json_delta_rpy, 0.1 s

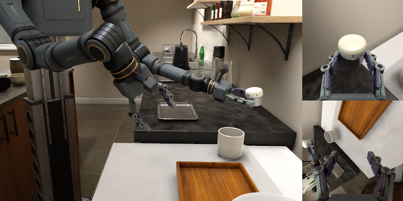R 634 -8 163, 11 58 -81, -20 -78 -59, 78. L 653 482 113, 95 27 -18, 24 -96 -17, 61. Camera 1072 -448 380, -70 66 -28, 69 73 0

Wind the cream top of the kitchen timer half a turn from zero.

{"right": {"position": {"x": 0.0, "y": 0.8, "z": -0.4}, "rotation": {"roll": 0.0, "pitch": 0.0, "yaw": 0.3}}, "left": {"position": {"x": 6.5, "y": -22.4, "z": 5.5}, "rotation": {"roll": 1.4, "pitch": 0.4, "yaw": -4.4}, "grip": 0.48}}
